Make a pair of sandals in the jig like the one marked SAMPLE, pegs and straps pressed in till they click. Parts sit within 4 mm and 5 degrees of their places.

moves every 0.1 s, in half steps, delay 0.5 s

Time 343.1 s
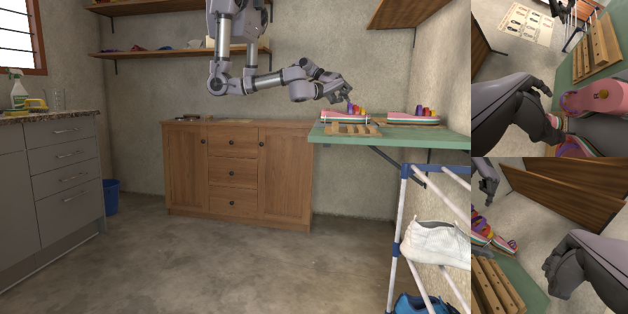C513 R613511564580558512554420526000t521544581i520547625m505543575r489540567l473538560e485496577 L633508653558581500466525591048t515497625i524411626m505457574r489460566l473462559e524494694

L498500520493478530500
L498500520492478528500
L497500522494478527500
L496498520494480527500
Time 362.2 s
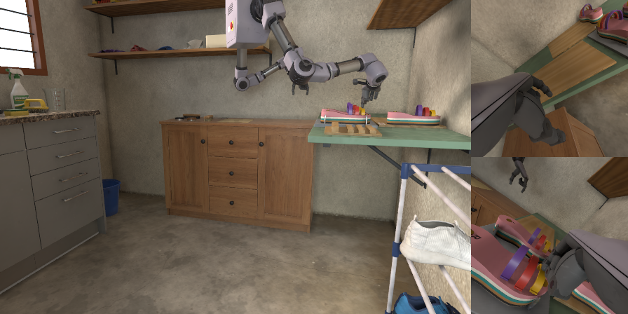C513 R658521633504594534529466589000t521544581i520547624m505543575r489540567l473538560e571483589 L608508771500600501401500514048t515497625i524411626m505457574r489460566l473462559e512491761

R491526499
R491526499498500501500
hold
Ri500498499
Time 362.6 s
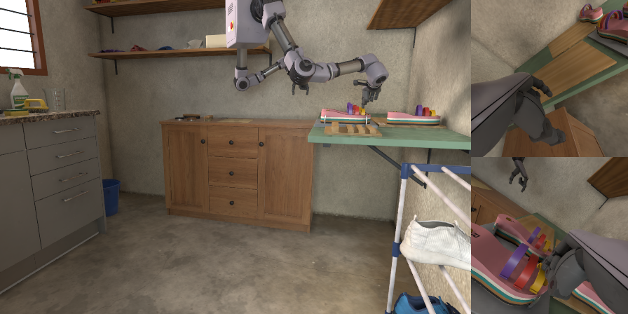C513 R658522633505594535529466589000t521544581i520548625m505543575r489540567l473538560e571483590 L608508771500600501401500514048t515497625i524411626m505457574r489460566l473462559e512491761

hold
R494520500 L494498502t500502500i500497500
R496502499i500497499 L480492498t500506500i501494500
R500476500i500495498 L462484494t500509500i501491500
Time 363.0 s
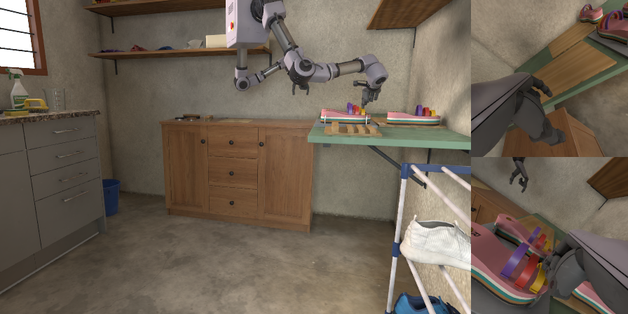C513 R658522633505593535529465589000t521544581i520548625m505543575r489540567l473538560e571483589 L609508771500600501401500514048t515497625i524411626m505457574r489460566l473462559e512491761

R498440501 L448478490t500510499i501490499
R491416497i500501500 L443476487t500510499i501490499
R463424489 L452480489
R434442484 L463486491
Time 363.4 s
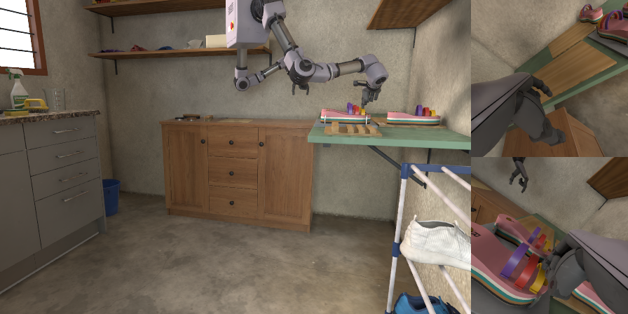C513 R658522633505594535529466589000t521544581i521548625m505543575r489540567l473538560e571483589 L607507771500600501401500514052t515499625i525408626m505457574r489460566l473462559e510490762

R425452483i500501501 L482492496
R425456485 L495498497
R441468488
R459478491
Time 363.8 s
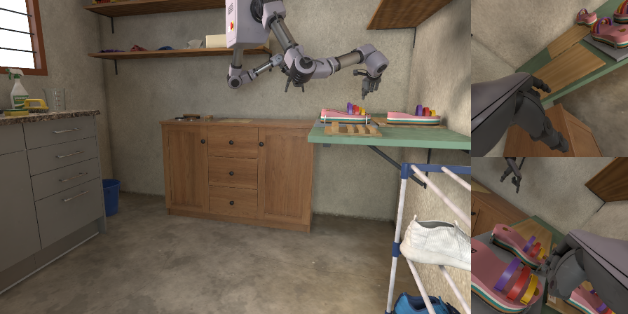C513 R654507632505594534529466589000t521544581i520546624m505543575r489540567l473538560e568480581 L596502768500600501401500514070t515511623i526395625m505457574r489460566l473462559e497485770

R480490496
hold
hold
hold
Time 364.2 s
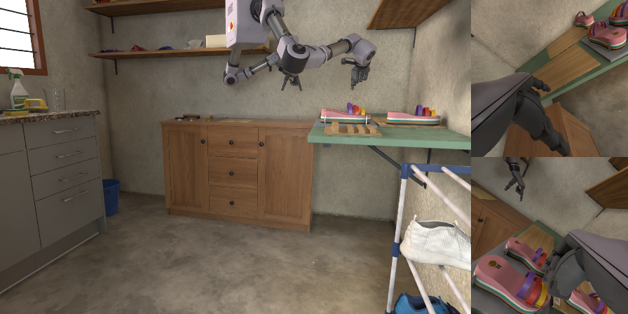C513 R640498629505594533529467590000t521544581i520547625m505543575r489540567l473538560e559472566 L594501767500600501401500514071t515512623i526395625m505457574r489460566l473462559e494482773

R500500500i500501500
Rt499500508i501509503m500500504
Rt498492529i503528505m500502520r500499513l500498505
Rt495468543i504542504m500523542r500509538l500501526
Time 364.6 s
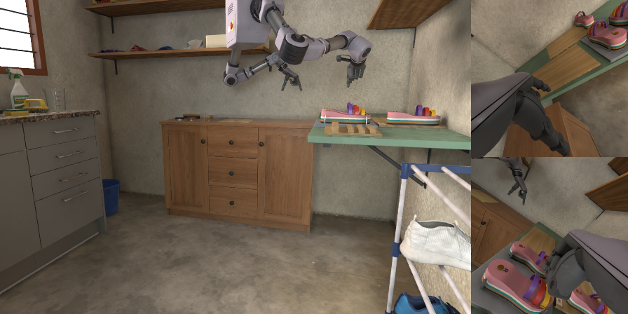C513 R636496628505594534529466589000t521544581i520547625m505543575r489540567l473538560e555465557 L594501768500600501401500514071t515512623i526395625m505457574r489460566l473462559e494483772

Rt495451534i504547498m500555544r497545553l496525546
Rt497456516m500554529r495563541l489555540
Rt499472500i502520495m500540508r495555517l488559518
Rt499487498i501511497m500518500r498524501
Rr499510498l497516495
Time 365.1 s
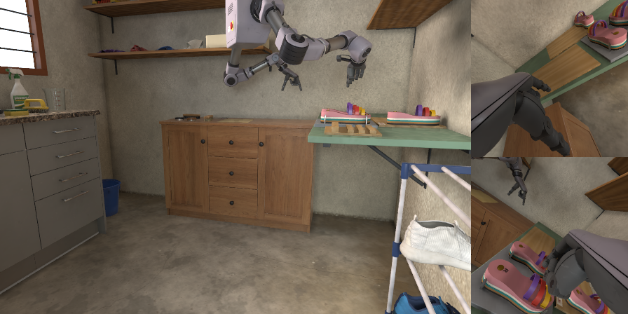C513 R636496628505594534529466589000t520542599i522562628m505543588r489538574l473536563e555465557 L594501768500600501401500514071t515512623i526395625m505457574r489460566l473462559e494483772

hold
Rl499503499
Rl500502499
Rr500501500l499502499
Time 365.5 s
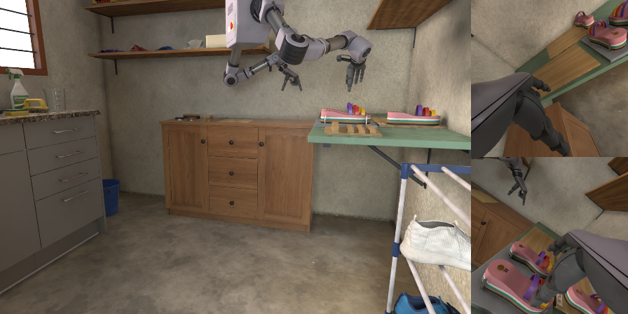C513 R636496628505594534529466589094t516491624i525599626m505601626r484600623l463591608e555465557 L594501768500600501401500514071t515512623i526395625m505457574r489460566l473462559e494483772

hold
hold
hold
hold
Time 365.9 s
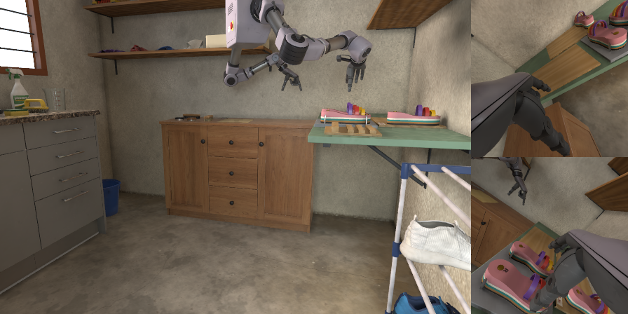C513 R636496628505594534529466589096t515488623i526605624m505606625r484606622l461600604e555465557 L594501768500600501401500514071t515512623i526395625m505457574r489460566l473462559e494483772

hold
hold
hold
hold
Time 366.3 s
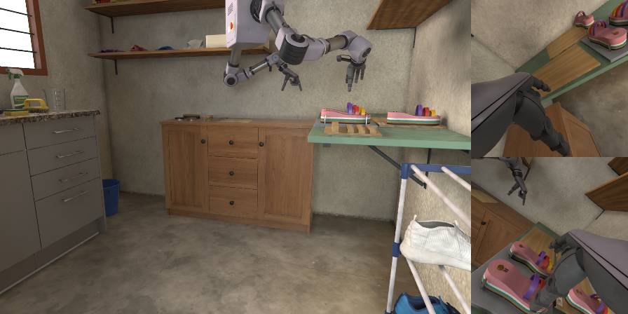C513 R636496628505594534529466589096t515488623i526605624m505606625r484607622l460601604e555465557 L594501768500600501401500514071t515512623i526395625m505457574r489460566l473462559e494483772

hold
hold
hold
hold
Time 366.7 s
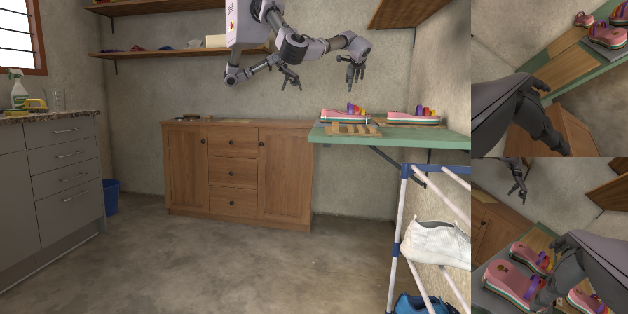C513 R636496628505594534529466589096t515488623i526605624m505606625r484607622l460601604e555465557 L594501768500600501401500514071t515512623i526395625m505457574r489460566l473462559e494483772

done
